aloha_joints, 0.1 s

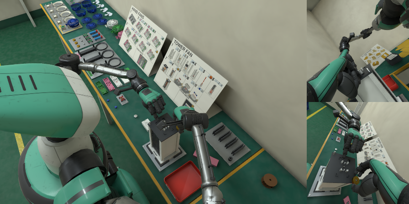R joints 123 59 -109 121 108 -50 -8, 427 -88 249, 1 0 -100, 42 91 0, 29, tips 15 25 125, 24 68 126, 6 69 126, -10 40 66, -21 39 60. L joints 61 62 -65 121 146 -36 -77, 379 0 239, 1 -71 -70, 2 70 -71, 0, tips 21 -44 80, 17 -51 125, 6 -43 75, -10 -40 66, -22 -39 60. Torso joints 248. Base. Camera 117 -419 985, 31 53 -79, 83 -55 -4
[1.069, 1.073, -1.140, 2.106, 2.553, -0.631, -1.342, 0.00, 0.021, -0.044, 0.080, 0.017, -0.051, 0.125, 0.006, -0.043, 0.075, -0.010, -0.040, 0.066, -0.022, -0.039, 0.060, 2.153, 1.032, -1.898, 2.112, 1.884, -0.869, -0.132, 0.30, 0.015, 0.025, 0.125, 0.024, 0.068, 0.126, 0.006, 0.069, 0.126, -0.010, 0.040, 0.066, -0.021, 0.039, 0.060, 0.248, 0.000, 0.000, 0.000]

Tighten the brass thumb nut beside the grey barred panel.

[1.067, 1.064, -1.151, 2.100, 2.543, -0.627, -1.343, 0.00, 0.022, -0.044, 0.080, 0.017, -0.051, 0.124, 0.006, -0.043, 0.075, -0.010, -0.040, 0.067, -0.022, -0.039, 0.060, 2.152, 1.033, -1.898, 2.111, 1.886, -0.870, -0.133, 0.24, 0.015, 0.026, 0.125, 0.024, 0.063, 0.126, 0.006, 0.064, 0.126, -0.010, 0.040, 0.065, -0.021, 0.039, 0.059, 0.247, 0.000, 0.000, 0.000]
